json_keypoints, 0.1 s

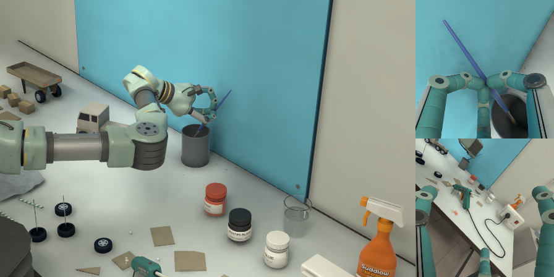R 438 -123 959, 13 99 -7, 98 -12 16, 142, tips 0 -82 147, 71 41 147, -71 41 147. L 405 786 915, 70 54 -48, 47 -84 -27, 3, tips 0 12 133, 7 -6 132, -6 -6 133. Camera 870 -841 1802, -25 83 -50, 95 30 3
{"right": {"points": [422.0, -241.9, 967.3, 358.2, -113.6, 946.1, 517.2, -132.8, 971.3], "thumb": [0.0, -81.8, 146.7], "index": [70.7, 40.8, 146.7], "middle": [-70.7, 40.8, 146.7]}, "left": {"points": [321.4, 721.1, 971.8, 410.3, 775.7, 911.4, 399.4, 795.5, 917.7], "thumb": [0.0, 11.9, 132.5], "index": [6.5, -5.6, 132.3], "middle": [-6.3, -5.9, 132.7]}}

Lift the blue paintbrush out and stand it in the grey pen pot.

{"right": {"points": [421.7, -242.2, 967.4, 357.9, -113.9, 946.2, 516.9, -133.1, 971.4]}, "left": {"points": [316.5, 721.0, 944.3, 404.3, 777.3, 884.1, 394.8, 794.1, 889.3], "thumb": [0.0, 6.6, 129.8], "index": [2.5, -1.2, 128.4], "middle": [-1.6, -1.1, 127.9]}}
